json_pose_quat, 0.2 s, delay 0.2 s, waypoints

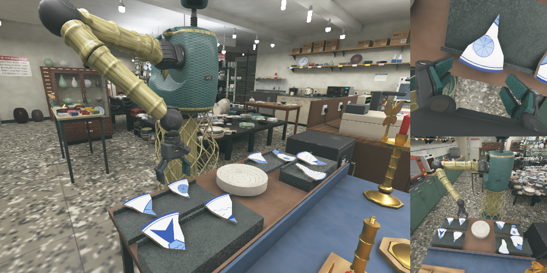R 509 -424 838, 7 -2 -100, 0 -100 2, 103. Base. Camera 1130 -771 1213, -75 61 -28, 63 78 2
{"arm": {"position": [0.509, -0.424, 0.838], "rotation": [0.009, 0.999, 0.001, 0.033], "gripper": 0.103}, "base": [0.000, 0.000, 0.000]}

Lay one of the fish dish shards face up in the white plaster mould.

{"arm": {"position": [0.510, -0.423, 0.828], "rotation": [0.008, 0.999, -0.004, 0.036]}}
